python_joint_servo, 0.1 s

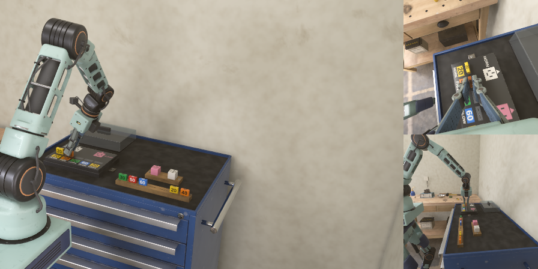R joints 5 29 14 105 29 46 -103, 507 176 1018, 0 46 -89, 100 0 0, 11. Torso joints 411. Base. Camera -683 -659 1700, 89 25 -39, 31 -95 9
arm.servo_j([0.096, 0.513, 0.246, 1.838, 0.499, 0.806, -1.801])
arm.gripper.move(0.011)
torso.move(0.411)
base.move(0.000, 0.000, 0.000)

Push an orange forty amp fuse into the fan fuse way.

arm.servo_j([0.095, 0.511, 0.245, 1.836, 0.497, 0.809, -1.798])
arm.gripper.move(0.022)
